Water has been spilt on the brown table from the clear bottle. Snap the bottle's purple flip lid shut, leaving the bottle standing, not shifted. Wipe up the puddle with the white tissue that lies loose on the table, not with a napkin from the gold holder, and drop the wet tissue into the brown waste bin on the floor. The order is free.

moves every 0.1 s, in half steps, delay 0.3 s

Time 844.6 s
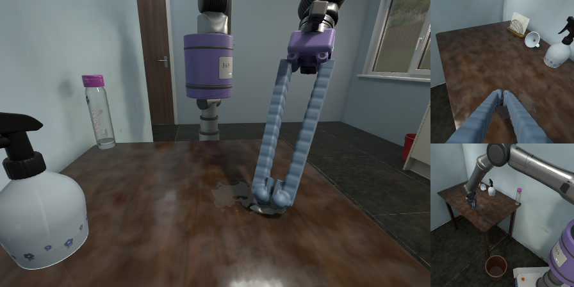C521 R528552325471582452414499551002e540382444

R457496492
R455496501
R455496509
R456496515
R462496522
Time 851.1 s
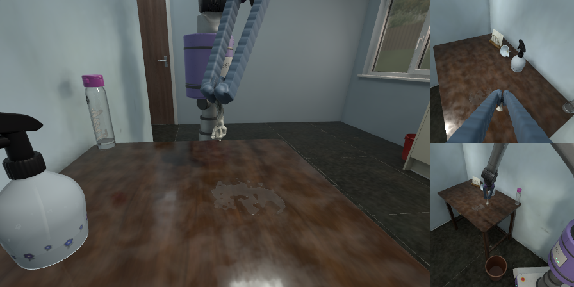C521 R505513360471582451414500551002e525332464

hold
hold
hold
hold
hold
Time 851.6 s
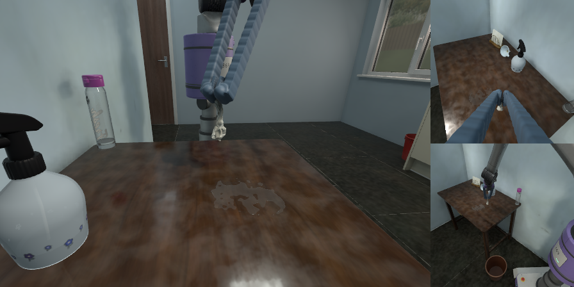C521 R505513360471582451414500551002e525332464

hold
hold
hold
hold
hold
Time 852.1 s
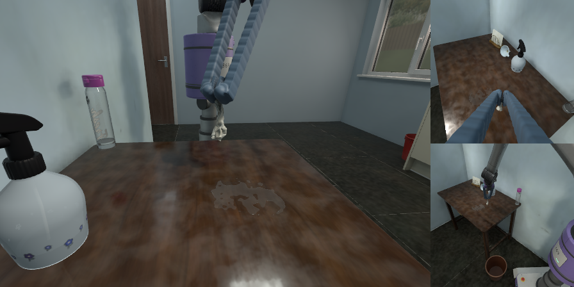C521 R505513360471582451414500551002e525332464

hold
hold
hold
hold
hold
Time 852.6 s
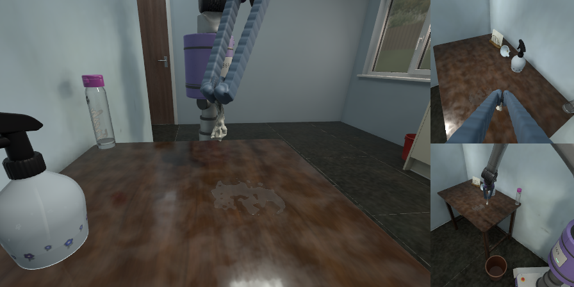C521 R505513360471582451414500551002e525332464

hold
hold
hold
hold
hold
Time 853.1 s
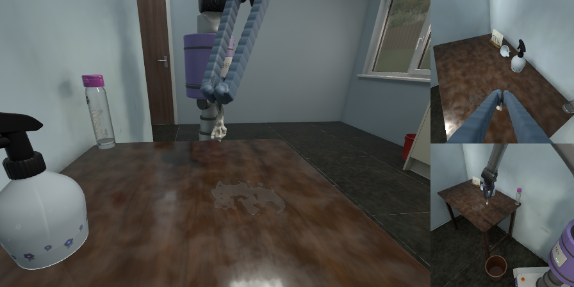C521 R505513360471582451414500551002e525332464

hold
hold
hold
hold
hold
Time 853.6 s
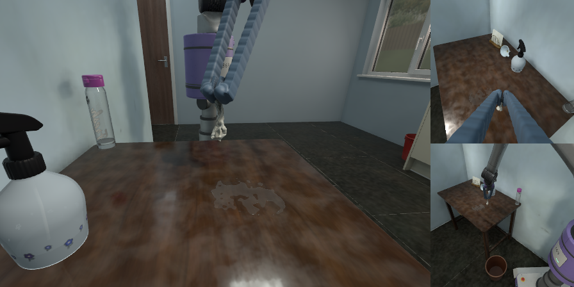C521 R505513360471582451414500551002e525332464

hold
hold
hold
hold
hold
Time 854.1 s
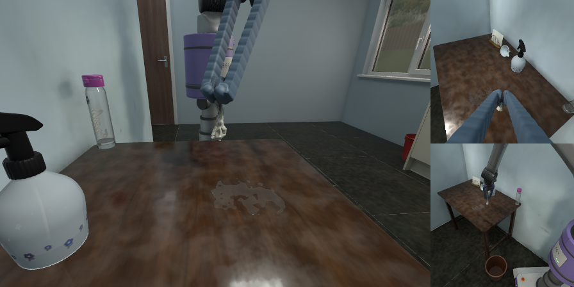C521 R505513360471582451414500551002e525332464

hold
hold
hold
hold
hold
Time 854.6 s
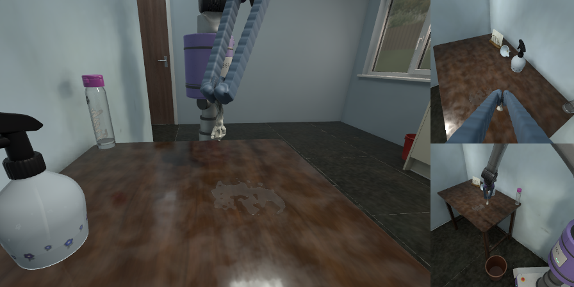C521 R505513360471582451414500551002e525332464

hold
R509498520500498500500
R521498542500496500500
R533496566500494500500
R541496580502492500500
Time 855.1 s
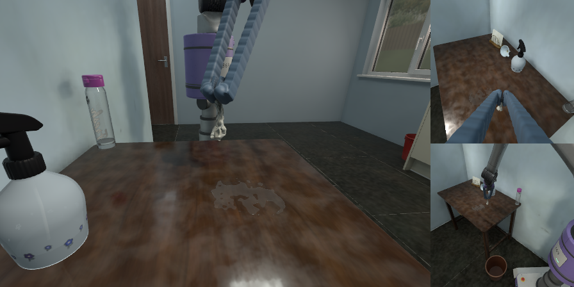C521 R506514362471582451414500551002e526331465

R547496589504492499500
R549498595504492499500
R547498595504492499500
R547500595504490499500
R549498597504490499500
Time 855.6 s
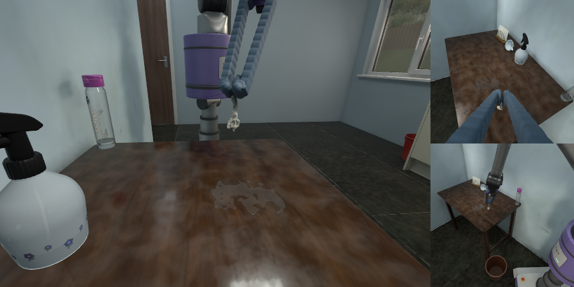C521 R518513384475582449410500544002e534324473

R549498595504492499500
R549500595506492499500
R549502595506492499500
R547508593506490499500
R546520591504490499500
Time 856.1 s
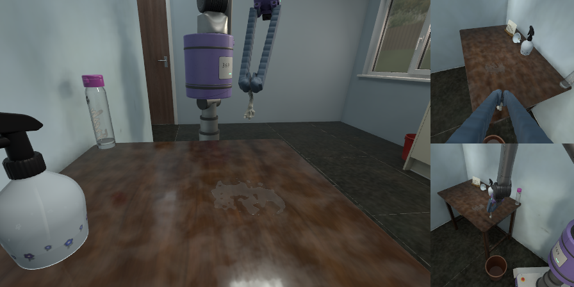C521 R531513407480583448407500536002e543320480

R545538586504490499500
R543552578505490497500
R535570565503492497500
R526584553
R520594538502498500500
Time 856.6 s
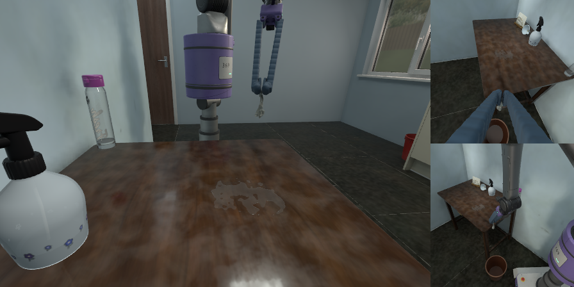C521 R546522434486584448404500526002e562324487

R513598526
R506602517503498497500
R505602511
R502602508
R502604510500498498500
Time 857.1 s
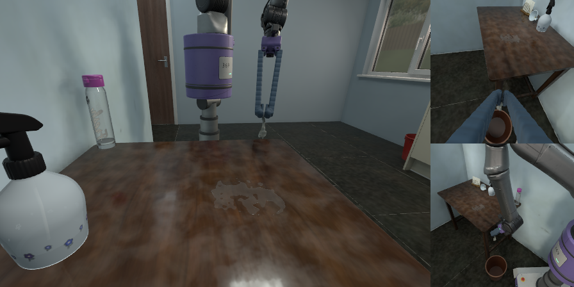C521 R551545443486585448403499525002e579347480

R502604510500496498500
R502602508
R502600510
R503602512502498500500
R502602510
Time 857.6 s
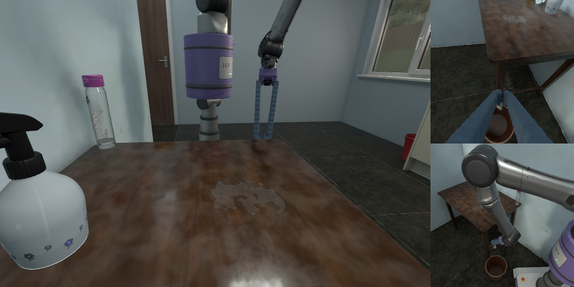C521 R552575445487585449403500523002e589381471

R502602508
R504600509500496498500
R502602510
R502602510
R502602508501498498500
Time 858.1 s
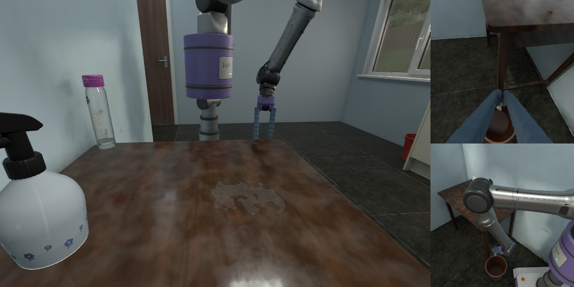C521 R553604447487585449403499523002e594412470

R502602508
R504602509
R504602509501496498500
R504600509
R502594510
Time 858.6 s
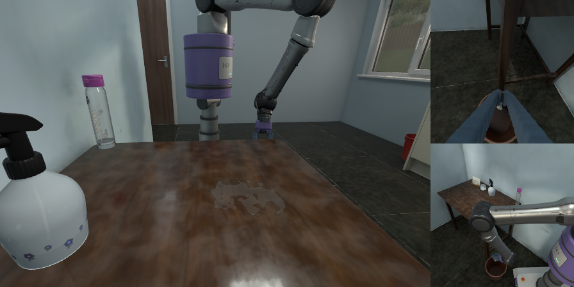C521 R554634450488585449402499521002e594441473

R502584508
R501564506
R501546506
R501522504
hold
